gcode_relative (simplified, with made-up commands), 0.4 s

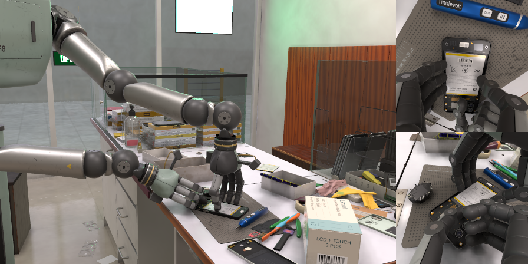R 642 122 21, 78 43 -46, 57 -78 24, 0, tips 0 0 145, 23 11 108, 0 11 108, -23 11 109. L 706 121 28, -1 1 -100, -15 -99 0, 48, tips 0 33 144, 23 -32 147, 0 -32 147, -23 -32 146. Camera 1013 -813 417, -37 91 -20, 92 38 1

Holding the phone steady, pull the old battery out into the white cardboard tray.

T1 G91 G1 X0.0 Y-0.1 Z0.0 A0.1 B-0.1 C0.0 S0.0
T1 M100 (ring) 0.0 -0.1 -1.2
T2 G91 G1 X-0.3 Y-0.2 Z-6.2 A0.0 B0.0 C0.0 S48.2
